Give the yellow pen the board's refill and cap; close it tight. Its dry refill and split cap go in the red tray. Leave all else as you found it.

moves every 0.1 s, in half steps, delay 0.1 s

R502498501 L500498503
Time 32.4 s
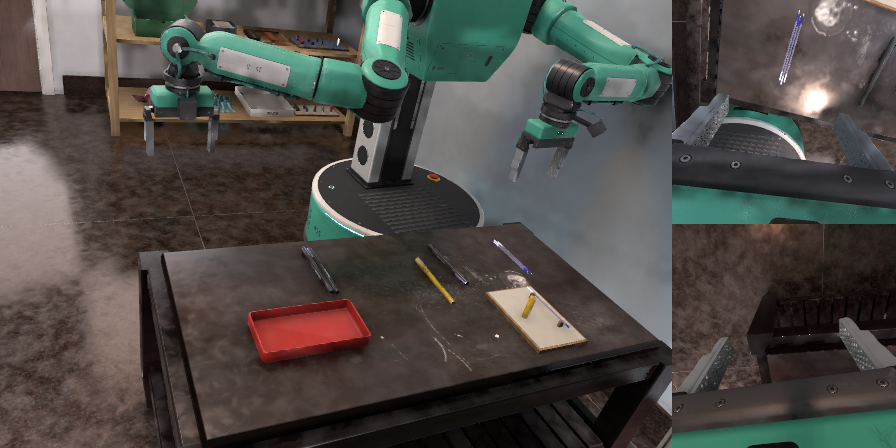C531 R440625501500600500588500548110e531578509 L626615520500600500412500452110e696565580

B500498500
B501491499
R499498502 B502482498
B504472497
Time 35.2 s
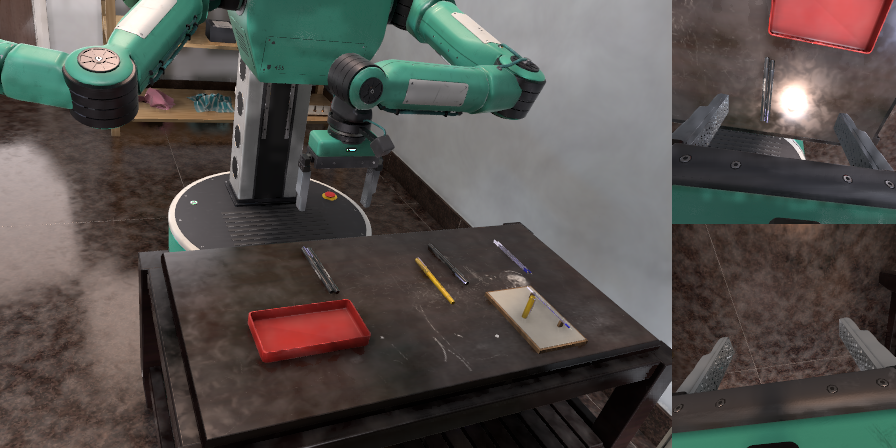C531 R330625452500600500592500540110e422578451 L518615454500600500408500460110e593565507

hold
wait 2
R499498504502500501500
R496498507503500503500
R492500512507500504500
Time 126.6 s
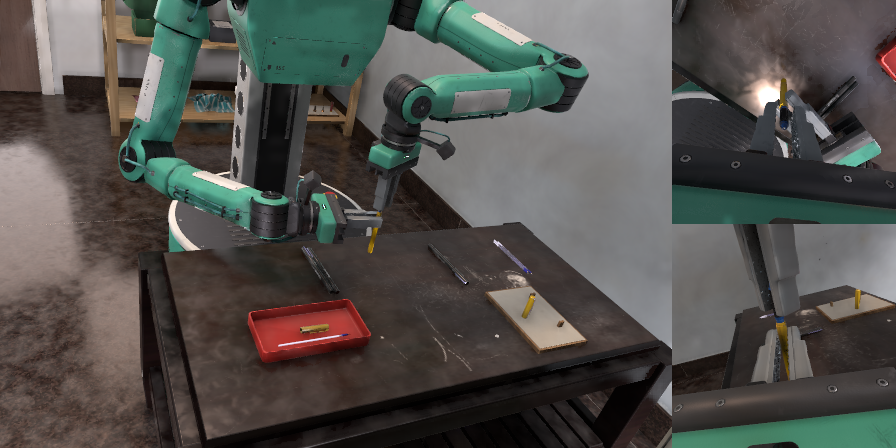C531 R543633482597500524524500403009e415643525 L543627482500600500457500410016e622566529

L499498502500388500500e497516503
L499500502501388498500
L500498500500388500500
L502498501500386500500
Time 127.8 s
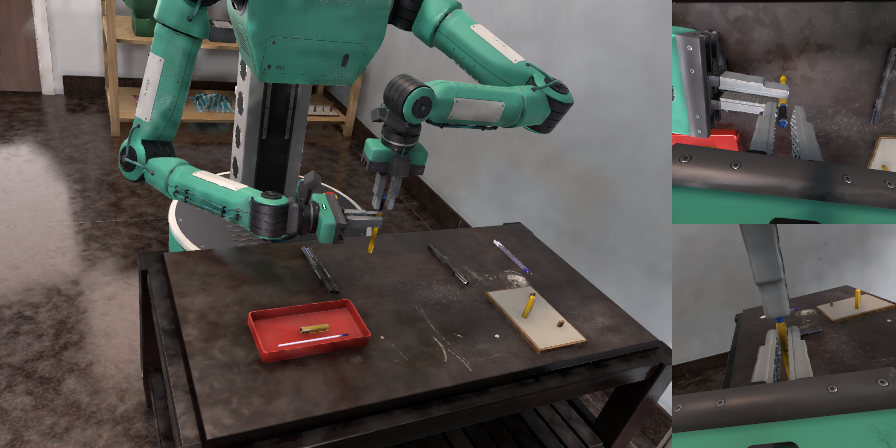C531 R543633482597500524524500403009e415643525 L543627482500600500595500532016e620578532

L499498502501388498500
L499498502501386498500e492522503
L499498502500394500500
L500498500500434500500
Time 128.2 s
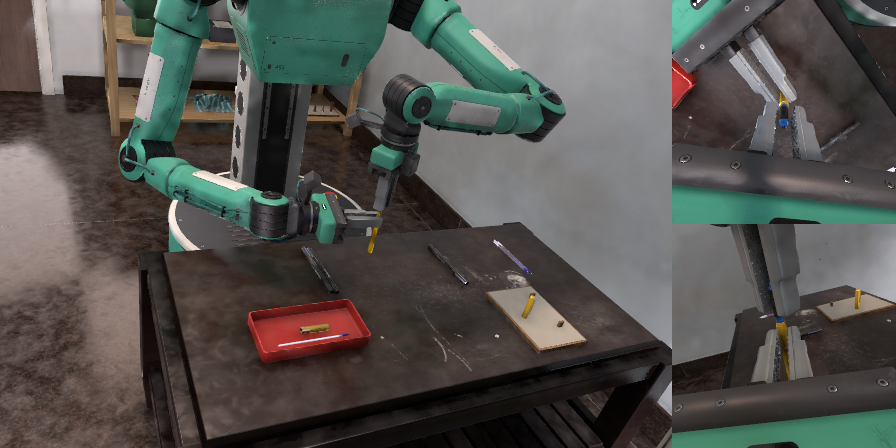C531 R543633482597500524524500403009e415643525 L543627482500600500542500591016e619583533

L500498500500474500500
hold
hold
L499500502502500501484
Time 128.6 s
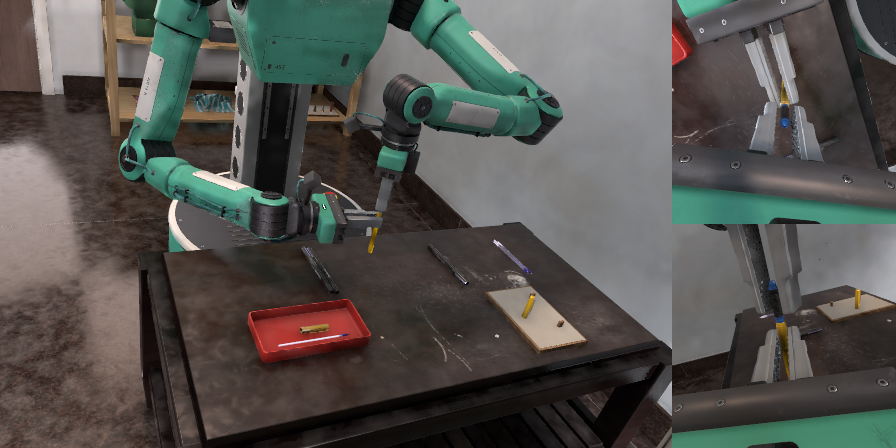C531 R543633482597500524524500403009e415643525 L543627482500600500522500597016e618585534

L497500503
L497500503
L497500503500508500500
L499500502500546500500
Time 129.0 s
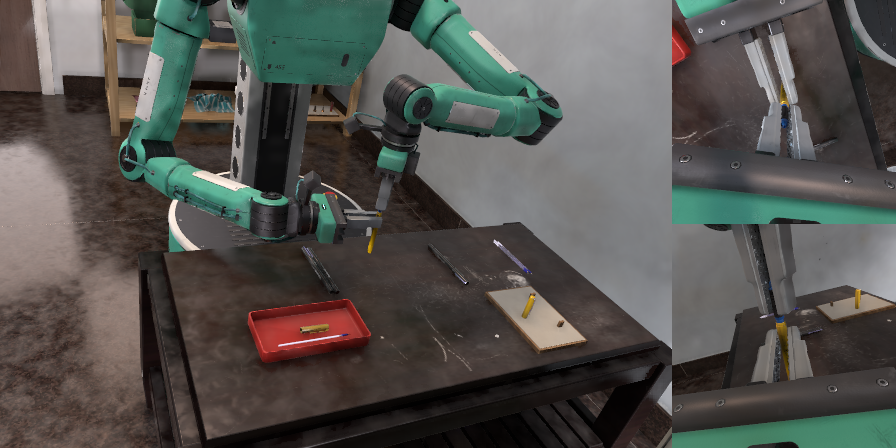C531 R543633482597500524524500403009e415643525 L543627482499600501523499597007e618585534

L499500502500586500500
L499500502499608502500
L499498502499612502500
L500500503499612502500
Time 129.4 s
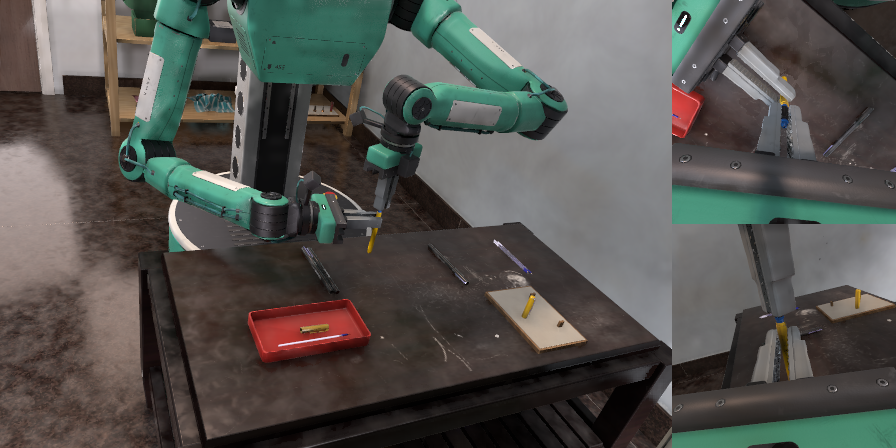C531 R543634483597500524524500403009e415643525 L543627482499600501575500566007e619582533

L499500502499612502500
L500500503499612502500
L499500502499612502500
L500500503500614500500
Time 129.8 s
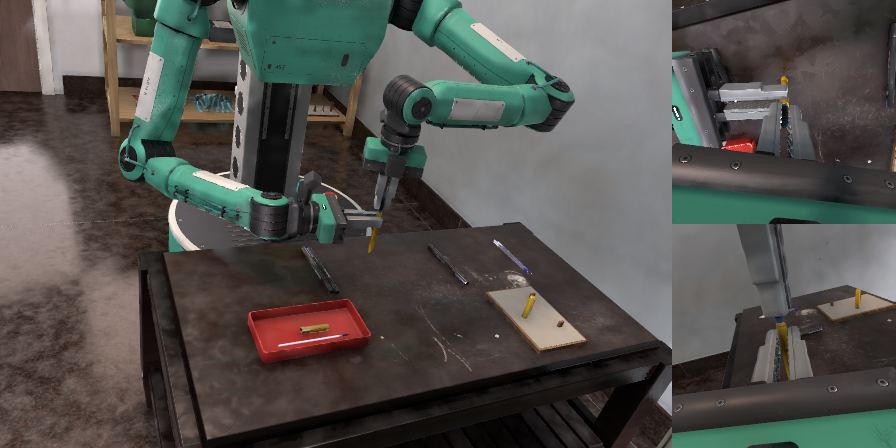C531 R543634483597500524524500403009e415643525 L543627482499600501600501492007e620576532

L500500503500614500500
L500500503499612502500
L500500503499612502500
L500500503499612502500
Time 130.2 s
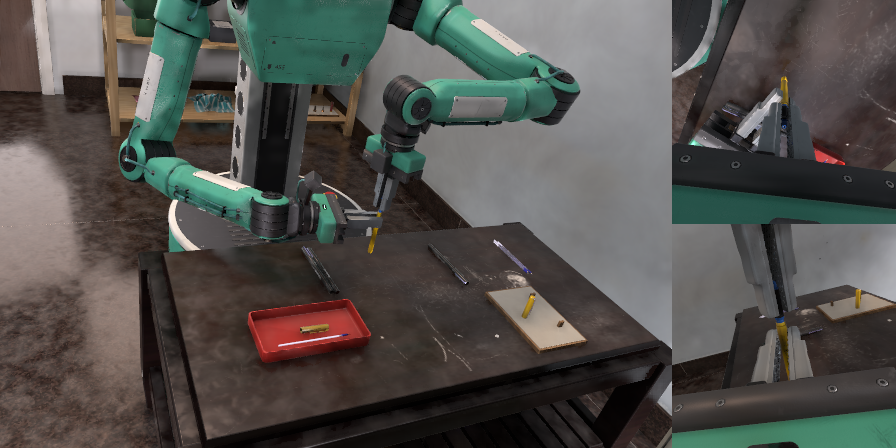C531 R543634483597500524524500403009e415643525 L543627482499600501562501422007e621572531

L500500503500612500500
L500500500500612500500
L500500500499614502500
L502500501499612502500
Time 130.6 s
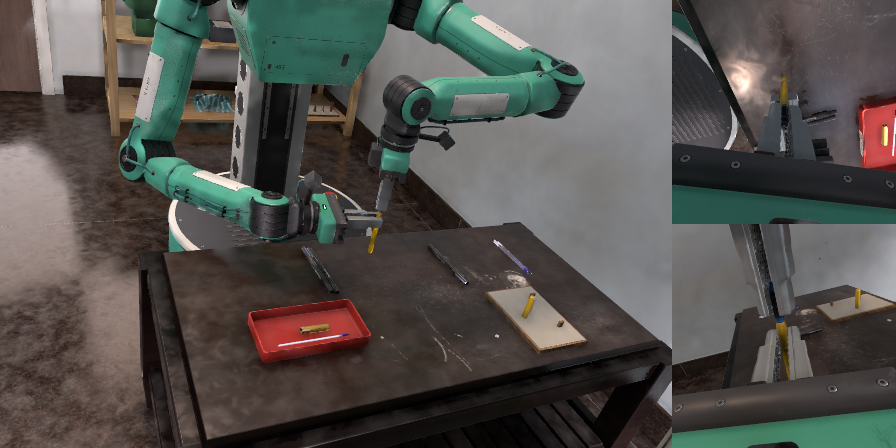C531 R543634482597500524524501403009e415643525 L542627482499600501485501401007e621568529

L500500503499612502500
L500500503498614499500
L500500500497614500500
L500500500499612502500e500478494
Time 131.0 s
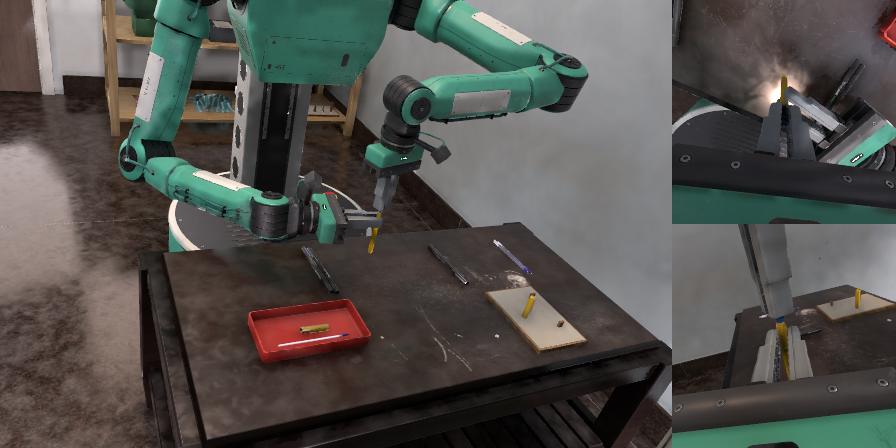C531 R543634482597500524524500403009e415643525 L543627482499600501418500443007e622564529

L502500501500612500500
L500500500500612500500
L499500502499612502500
L499500502499612502500
